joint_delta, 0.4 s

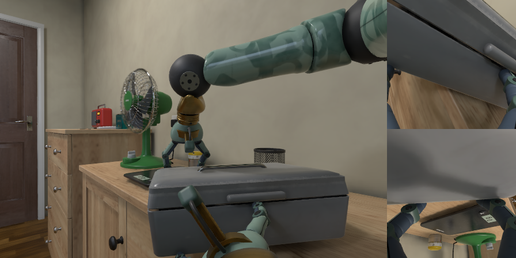R joints -40 112 44 117 75 -72 -11, 425 -308 880, 37 -22 -90, 51 86 0, 43, tips 0 -27 96, 0 26 97. L joints 67 -12 -109 112 -24 -89 -150, 265 -235 842, 75 -64 -15, -49 -70 51, 83, tips 0 47 96, 0 -53 94. Torso joints 255. Head -40 0. Camera 106 -60 956, 76 -64 0, -64 -76 0

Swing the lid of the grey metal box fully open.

R499502498494504502489504t500498500i500502500 L482494526502511471512463t500483503i500532506
